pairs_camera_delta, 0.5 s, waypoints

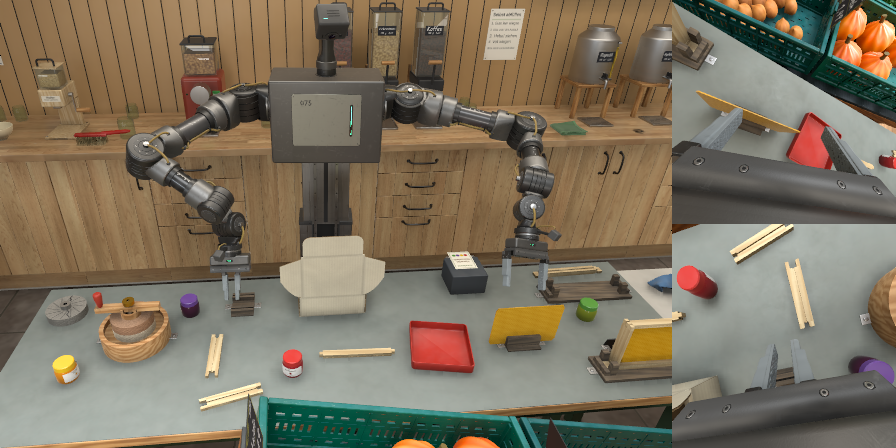R -301 207 1446, 2 99 12, -100 3 -8, 20. L 516 164 1367, -10 99 -12, -93 -13 -35, 110. Base. Camera 1910, 1 -86 -51

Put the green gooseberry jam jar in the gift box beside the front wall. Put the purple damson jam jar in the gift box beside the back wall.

R: position x=+0 y=+0 z=+0 | L: position x=+177 y=-4 z=+132 rotation rx=+9.1 ry=-17.5 rz=-22.4 | base forward=+0 left=+0 turn_left=+0.0
